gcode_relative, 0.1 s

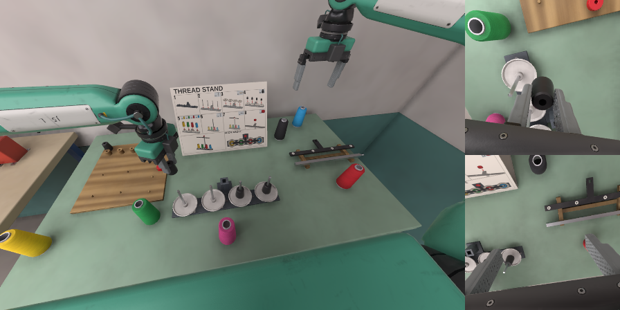R 585 -352 1102, 0 0 -100, 0 -100 0, 110. L 457 130 943, 0 1 -100, 92 -39 0, 28. Base. Camera 133 -13 1317, 66 -11 -74, -16 -99 0

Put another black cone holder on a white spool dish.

T2 G91 G1 X-10.7 Y-21.0 Z2.6 A0.4 B0.2 C-1.6 S0.0
